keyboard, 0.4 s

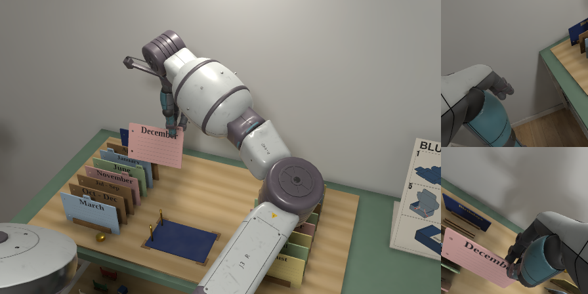R -122 745 1059, -8 95 -31, 37 32 87, 0, tips 21 49 153, 34 67 155, 9 68 154. L -709 742 992, 0 100 0, -21 0 -98, 119, tips 21 13 152, 30 -130 154, 6 -130 154. Base. Camera 985, 0 61 80, 100 -1 0

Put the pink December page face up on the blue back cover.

R> d24 f8 s52 k15 e1 j4
